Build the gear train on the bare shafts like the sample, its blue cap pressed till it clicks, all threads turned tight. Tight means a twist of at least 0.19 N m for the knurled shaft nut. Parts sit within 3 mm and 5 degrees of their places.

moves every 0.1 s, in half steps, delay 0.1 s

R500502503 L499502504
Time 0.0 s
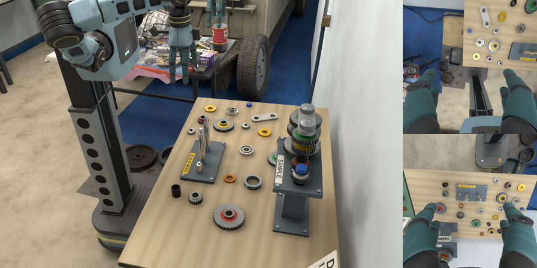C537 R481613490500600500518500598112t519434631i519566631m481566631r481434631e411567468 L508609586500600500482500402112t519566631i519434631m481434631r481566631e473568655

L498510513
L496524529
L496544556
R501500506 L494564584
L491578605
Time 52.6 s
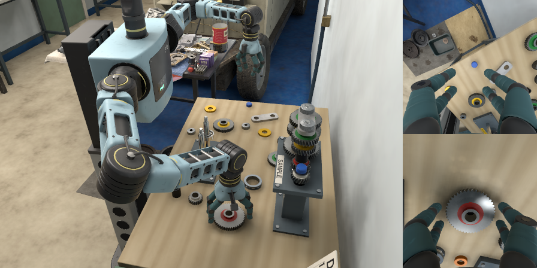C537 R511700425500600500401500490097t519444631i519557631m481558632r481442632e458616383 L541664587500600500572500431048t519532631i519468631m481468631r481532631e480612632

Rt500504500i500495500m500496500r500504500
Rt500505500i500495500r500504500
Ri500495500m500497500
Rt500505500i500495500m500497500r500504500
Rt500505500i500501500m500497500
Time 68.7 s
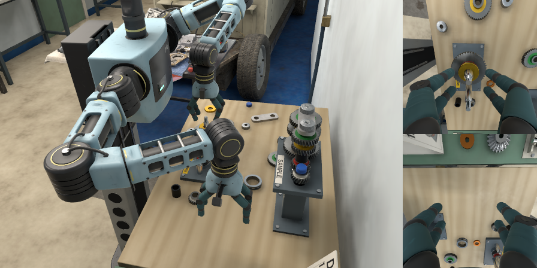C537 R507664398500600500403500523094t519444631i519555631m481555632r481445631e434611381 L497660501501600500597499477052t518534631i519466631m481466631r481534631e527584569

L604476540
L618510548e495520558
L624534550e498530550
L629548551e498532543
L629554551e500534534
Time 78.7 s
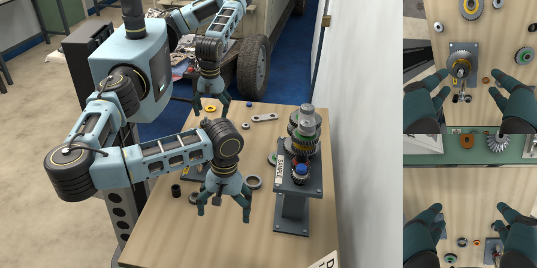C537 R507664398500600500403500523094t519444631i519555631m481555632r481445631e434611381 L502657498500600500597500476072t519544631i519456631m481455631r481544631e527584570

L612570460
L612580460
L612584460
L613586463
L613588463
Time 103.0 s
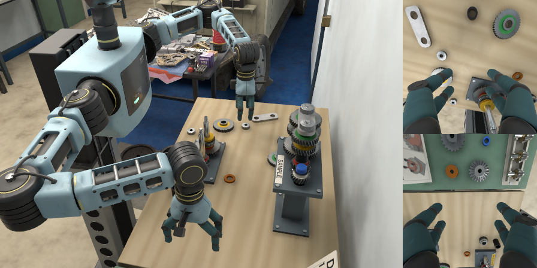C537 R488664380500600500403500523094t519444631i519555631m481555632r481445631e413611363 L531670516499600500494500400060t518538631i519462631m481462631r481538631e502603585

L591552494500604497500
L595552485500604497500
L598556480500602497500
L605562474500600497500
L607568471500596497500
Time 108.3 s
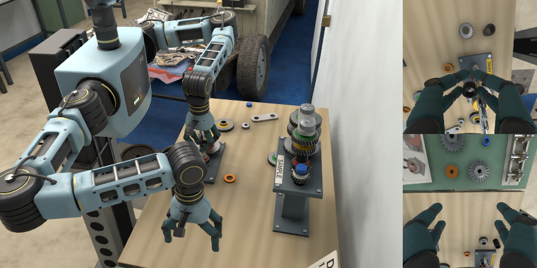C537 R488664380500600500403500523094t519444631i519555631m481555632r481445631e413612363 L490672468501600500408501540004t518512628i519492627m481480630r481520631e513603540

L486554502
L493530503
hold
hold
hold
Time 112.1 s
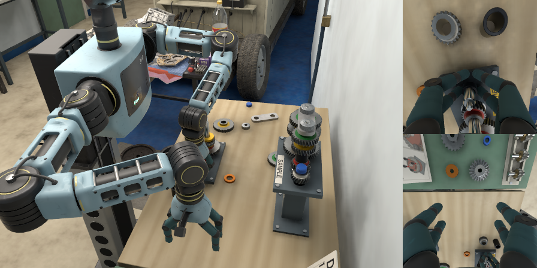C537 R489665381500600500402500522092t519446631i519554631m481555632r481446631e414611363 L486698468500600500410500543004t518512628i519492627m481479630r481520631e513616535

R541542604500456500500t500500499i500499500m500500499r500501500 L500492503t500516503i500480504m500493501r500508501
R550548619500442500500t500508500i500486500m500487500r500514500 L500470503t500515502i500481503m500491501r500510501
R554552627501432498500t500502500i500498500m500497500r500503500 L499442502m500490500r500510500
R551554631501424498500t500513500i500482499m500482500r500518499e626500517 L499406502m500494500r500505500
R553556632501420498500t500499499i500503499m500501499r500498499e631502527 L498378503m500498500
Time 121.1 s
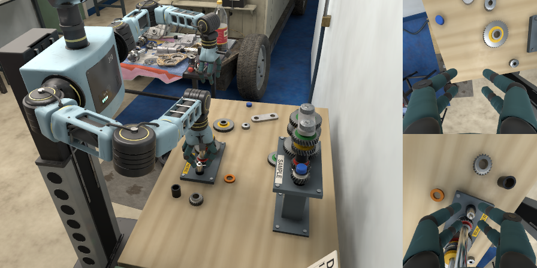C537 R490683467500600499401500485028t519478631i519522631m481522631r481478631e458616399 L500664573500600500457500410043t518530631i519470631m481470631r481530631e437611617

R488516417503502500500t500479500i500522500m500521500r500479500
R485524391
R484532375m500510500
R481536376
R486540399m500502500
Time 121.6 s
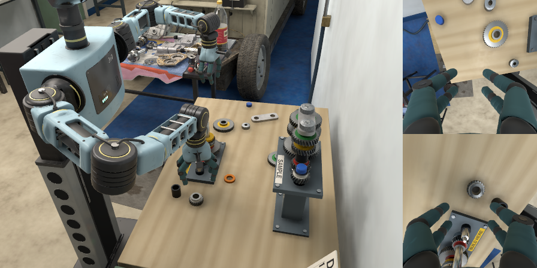C537 R488687450500600501401501485071t519456631i519543631m481543631r481457631e449617388 L500664573501600500457500410043t518530631i519470631m481470631r481530631e437611617

R490542429
R492534460
hold
R497508493
hold
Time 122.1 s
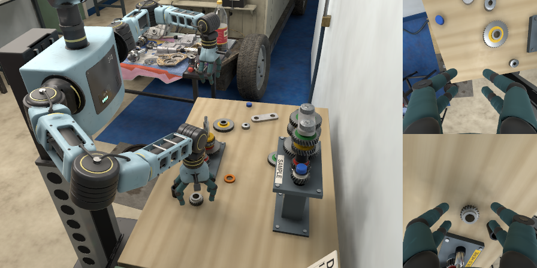C537 R487694438500600501401500485072t519456631i519544631m481544631r481457631e440619380 L500664573500600500457500410043t518530631i519470631m481470631r481530631e437611617

hold
hold
R498518496t500511500i500489500m500489500r500512500
R498536496
R498546496497498500500t500511500i500489500m500489500r500512500
R498540499t500512500i500488500m500488500r500512500
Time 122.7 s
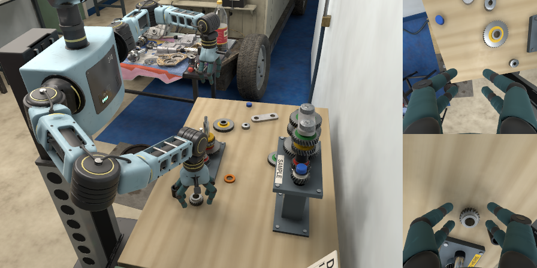C537 R487697438500600500401500485055t519465631i519536631m481536631r481465631e440620380 L500664573501600500457500410043t518530631i519470631m481470631r481530631e437611617

R497526500t500512500i500488500m500488500r500511500
Rt500502499i500497499m500497499r500503499
R497504498t500502498i500494498m500494498r500507498
Rt500504498i500491497m500489497r500512497
Rt500508498i500487496m500486496r500515496
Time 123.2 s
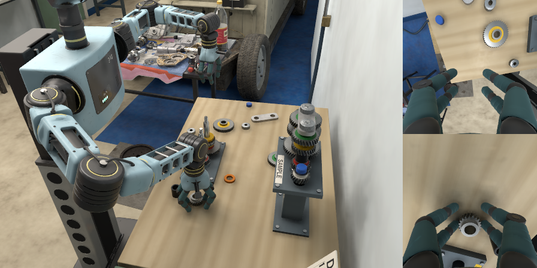C537 R487701438500600499401500485037t519474631i519527631m481528631r481472631e441622382 L500664573501600500457500410043t518530631i519470631m481470631r481530631e437611617

Rt500506499i500490498
Ri500495499
Rr500513497
Rm500487497
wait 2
R498498499
R497484500e501488498
R499466504e501480496
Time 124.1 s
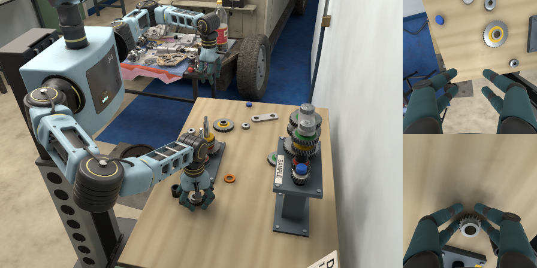C537 R487701438500600499401500485018t519481629i519515628m481527631r481474630e441622381 L500664573500600500457500410043t518530631i519470631m481470631r481530631e437611617

R500438520e507472500
R502416541e521468512
R505412572e539472531
R508422599e557478551
R508440619e569484569
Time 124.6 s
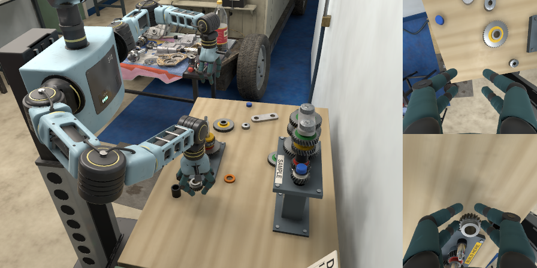C537 R487689445500600499401500485018t519481629i519515628m481527631r481474631e444617383 L500664573501600500457500410043t518530631i519470631m481470631r481530631e437611617

R508456622e570486580
R507476603
R503492578
R501500547503500500500
R498502523
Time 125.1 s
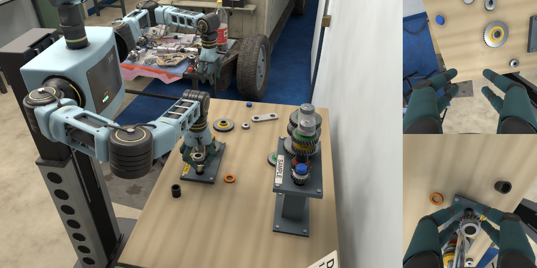C537 R489682466500600499401499485018t519481629i519515628m481527631r481474631e456615397 L501664573500600500457500410043t518530631i519470631m481470631r481530631e437611617

hold
hold
hold
R499510502
R500520503
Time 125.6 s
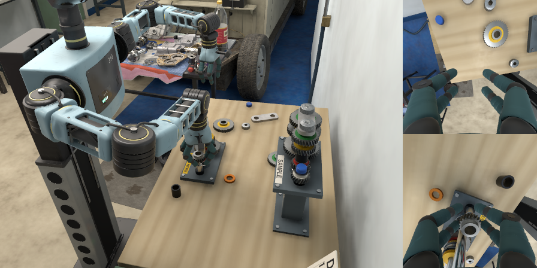C537 R489683468500600500401500485018t519481629i519515628m481527631r481474631e457615399 L500664573500600500457500410043t518530631i519470631m481470631r481530631e437611617

R500530503
R500536500
R498540499
R497542498
R497540498
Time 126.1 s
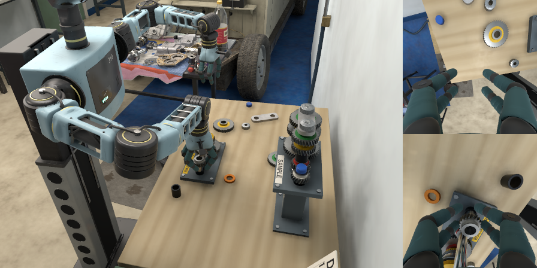C537 R490689468500600500401500485018t519481629i519515628m481527630r481474631e458618400 L500664573500600500457500410043t518530631i519470631m481470631r481530631e437611617

R497536498
R498532499
R497522500
Rt500505499i500495499m500486497r500517496
Rt500506499i500494499
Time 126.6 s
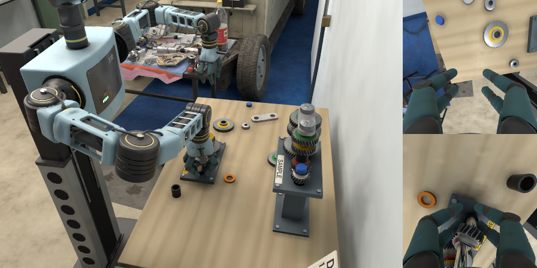C537 R490695468500600500401500485018t519481629i519515628m481519629r481478630e458621401 L501664573500600500457500410043t518530631i519470631m481470631r481530631e437612617

L494496498
Rt500494502i500510503m500505502r500500501
Rt500480503i500523504m500519502r500487501
Rt500479503i500525504m500525502r500482501
Rt500485501m500518500r500483499
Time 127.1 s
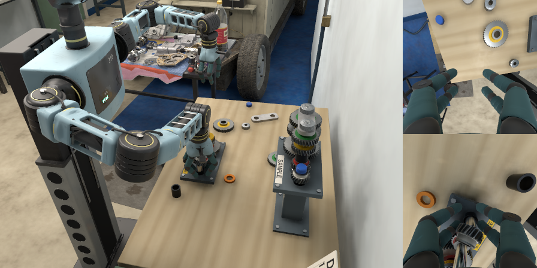C537 R490695468500600500401500485032t519475631i519523630m481526631r481473631e458621401 L500664573500600500457500410043t518530631i519470631m481470631r481530631e437612617

Ri500509500m500507500r500493500
Rm500499500r500500499
Rr500503500
hold
hold
hold
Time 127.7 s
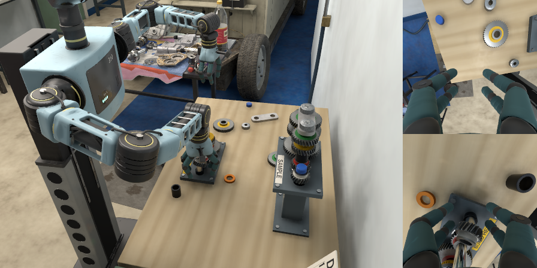C537 R490695468500600500401500485055t519464631i519536631m481537631r481463631e458621401 L500664573500600500457500410043t518530631i519470631m481470631r481530631e437611617

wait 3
R498494499500504500500t500498500i500502500m500502500r500499500
R496488499500510500500
R496480499500520500500
R493474500500532500500r500499500
R493474500500542500500
R490478500500546500500
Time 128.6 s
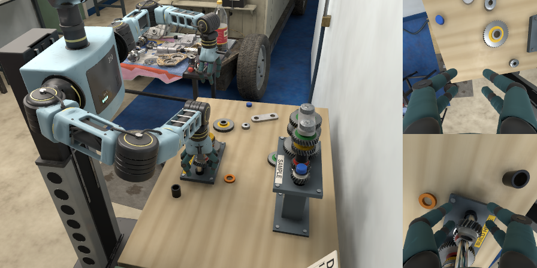C537 R489693468500600500400500493059t519463631i519537631m481538631r481463631e458621400 L500664573500600500457500410043t518530631i519470631m481470631r481530631e437611617

R490484500500550500500
R490490500500550500500
R490494500500550500500
R489498502500550500500
R490500503500548500500
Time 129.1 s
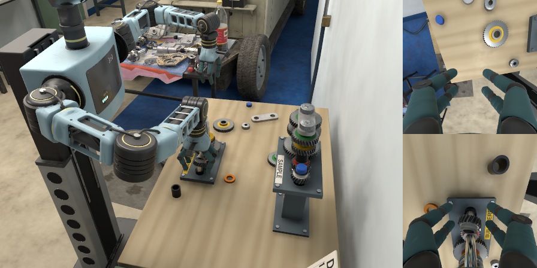C537 R488689468500600500404500526059t519462631i519538631m481538631r481463631e457620400 L500664573500600500457500410043t518530631i519470631m481470631r481530631e437611617

R492500504500544500500
R495500504500534500500
R496500502500522500500
hold
hold
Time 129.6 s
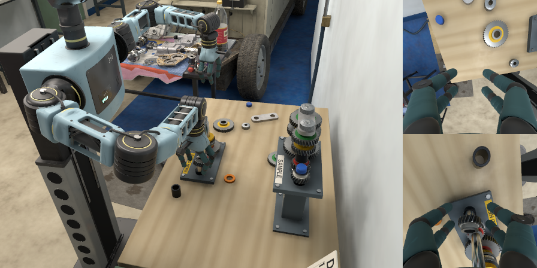C537 R487690469500600500414500552059t519462631i519538631m481538631r481463631e457621400 L500664573500600500457500410043t518530631i519470631m481470631r481530631e437611617

R498500499
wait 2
Rt500512500i500488500m500488500r500512500
hold
Rt500512500i500488500m500488500r500512500
Rt500502499i500497499m500497499r500503499
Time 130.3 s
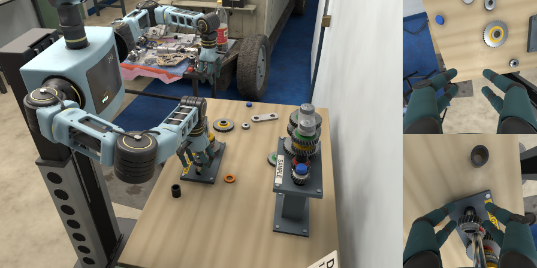C537 R487690469500600500415500553044t519470631i519531631m481531632r481470631e457621400 L500664573500600500457500410043t518530631i519470631m481470631r481530631e437611617

Rt500504499i500494498m500493498r500507498
Rt500506498i500489497m500487496r500513496
Rt500508498i500487497m500484496r500516496
Rm500485496
hold
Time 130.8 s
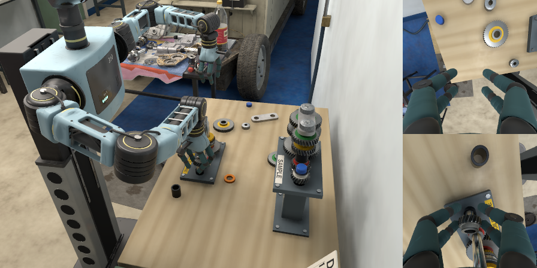C537 R487690469500600500415500553026t519478630i519521629m481527631r481473631e457621400 L500664573500600500457500410043t518530631i519470631m481470631r481530631e437612617

hold
Ri500499500
hold
hold
Ri500501500
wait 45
R497496498
R495494496
R495492496
R496494495
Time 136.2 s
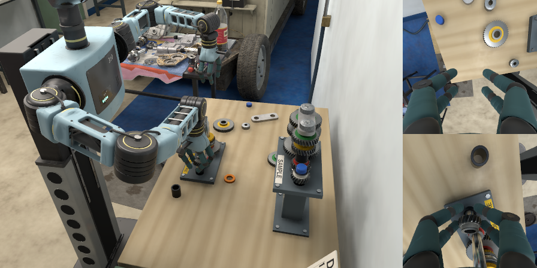C537 R487690469500600500415500553016t519482629i519514628m481527631r481473631e457621400 L500664573500600500457500410043t518530631i519470631m481470631r481530631e437612617

R495494494
hold
R495496494
hold
R495498494
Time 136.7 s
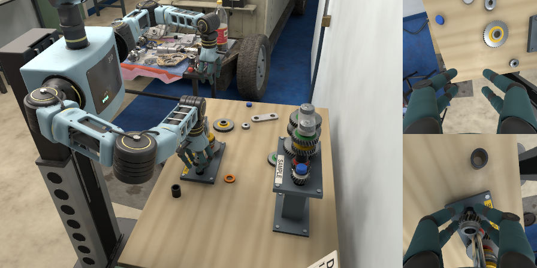C537 R486689469500600500415500553016t519482629i519514628m481527631r481473631e457621399 L500664573500600500457500410043t518530631i519470631m481470631r481530631e437612617

hold
hold
hold
hold
hold
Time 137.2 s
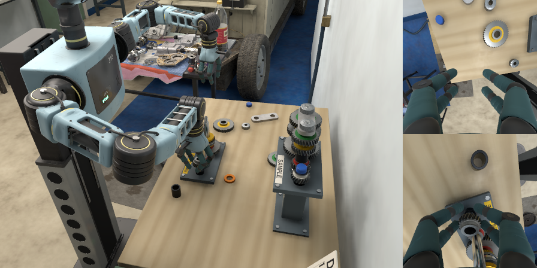C537 R486689468500600500415500553016t519482629i519514628m481527631r481473631e457621399 L500664573500600500457500410043t518530631i519470631m481470631r481530631e437612617

hold
R495500496
hold
R495502496
R497504498
R497506498
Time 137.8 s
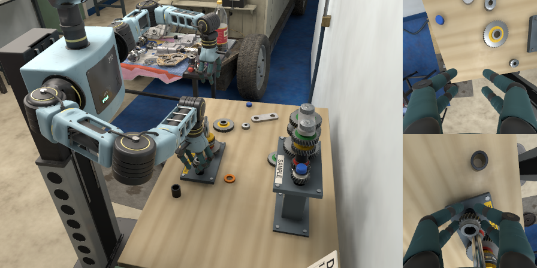C537 R486689468500600500415500553016t519482629i519514628m481527631r481473631e456621399 L500664573500600500457500410043t518530631i519470631m481470631r481530631e437611617

R498508499
R498510499
R498512499
R497514498
R497514498
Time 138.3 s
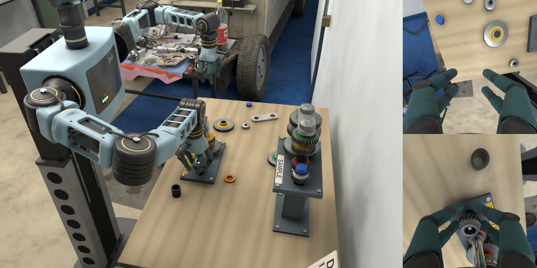C537 R486691468500600500415500553016t519482629i519514628m481527631r481473631e457622399 L500664573500600500457500410043t518530631i519470631m481470631r481530631e437612617

R497514498
R497512500
R497512500
R497510500
R498508499
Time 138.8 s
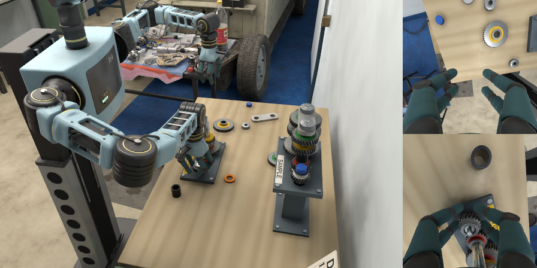C537 R486694468500600500415500553016t519482629i519514628m481527631r481473631e457623399 L500664573500600500457500410043t518530631i519470631m481470631r481530631e437611617

hold
hold
R498500499
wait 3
L516508502t500503500i500497500m500498500r500502500
Rt500497501i500503501m500489498r500511498 L539522504t500505500i500494500m500495500r500505500
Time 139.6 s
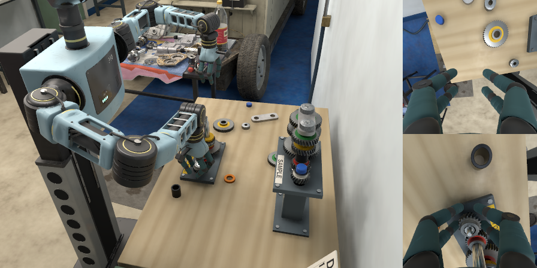C537 R486695468500600500415500553016t519482629i519514628m481527631r481473631e456624399 L500664573500600500457500410043t518530631i519470631m481470631r481530631e437611617

R498498499t500490502i500512503m500499500r500501500 L571540507i500495500
R498494499t500483502i500520503m500508500r500493500 L596552510
R496476495t500484501i500520502m500510500r500491500 L611560513
R495454486t500490501m500510500r500490500 L620566515
R487438456m500506500r500494500 L620568515501500498500
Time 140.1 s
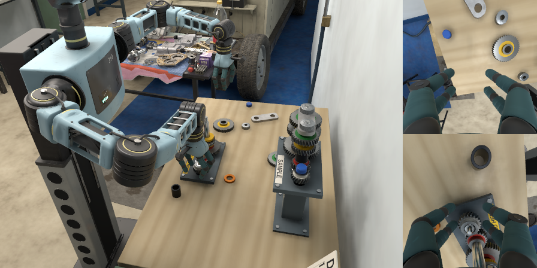C537 R486693468500600500415500553050t519466631i519532631m481533631r481467631e456623399 L516673575499600500457499410053t518535631i519466631m481465631r481535631e448611613

R477434422m500502500 L621568513
R469440389 L618568514
R464450368 L612570512e593522419
R463456360 L587566509
R461460356 L560558506
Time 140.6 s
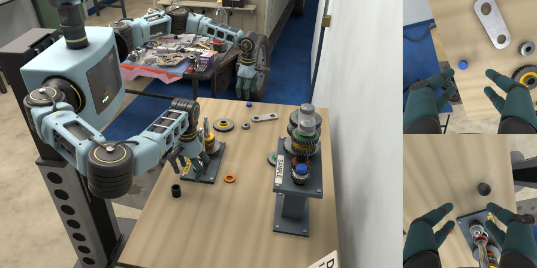C537 R482681451500600500415500553057t519464631i519536631m481537631r481463631e447617386 L540687578498600499457499410053t518535631i519466631m481465631r481535631e467613601

R461462356 L534540505
R459462355 L515522503
R459462355
R460462353 L500502500
R460462353
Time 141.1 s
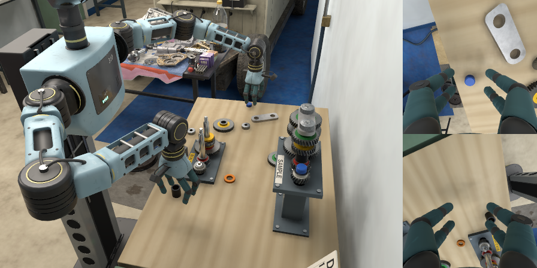C537 R475674423500600501415500553057t519464631i519536631m481537631r481463631e422613370 L546694579500600500457500410053t518535631i519466631m481465631r481535631e474617593

R460462353
R461462356
R461464359
R466468377
R472474401
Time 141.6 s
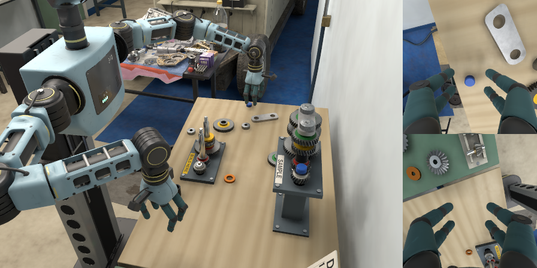C537 R468667395500600501415500553057t519464631i519536631m481537631r481463631e398611366 L546694578500600500457500410053t518535631i519466631m481465631r481535631e474617593

R481484437
hold
hold
hold
hold
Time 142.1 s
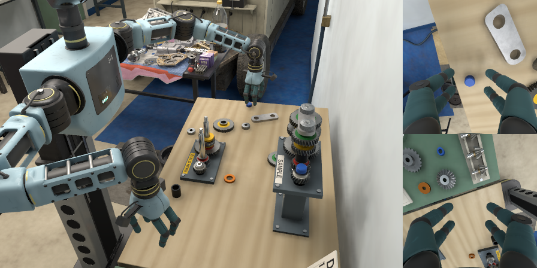C537 R465664384500600500415500553057t519464631i519536631m481537631r481463631e390611366 L546694578500600500457500410053t518535631i519466631m481465631r481535631e474617593

L497518500t500494500i500506500m500506500r500494500
L499536502t500488500i500512500m500512500r500488500
L499544502t500488500i500512500m500512500r500488500
L500540500t500488500i500512500m500512500r500488500
L498526499t500488500i500512500m500512500r500488500
Lt500499499i500503499m500503499r500497499
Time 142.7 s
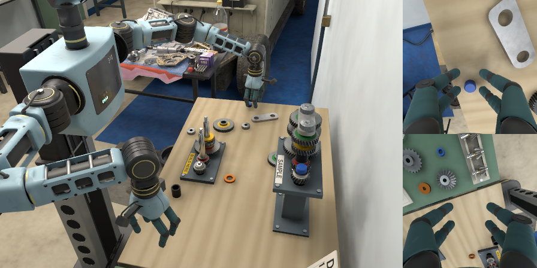C537 R465664384500600500415500553057t519464631i519536631m481537631r481463631e390611366 L546700579500600500457500410029t518522631i519477631m481476631r481524631e475619592

Lt500495499i500508498m500508498r500492498
L497500500t500494498i500511496m500512496r500488496
Lt500492498i500512496m500514496r500487496
Lm500513496
Lr500488496
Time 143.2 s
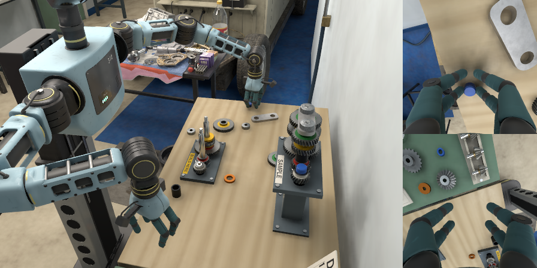C537 R465664384500600500415500553057t519464631i519536631m481537631r481463631e390611366 L546701578500600500457500410006t518512629i519490628m481482631r481518631e475620591

Li500501500
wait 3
L497496500
L497482498
L493464493
L482442467500506500500
L467426439500512500500
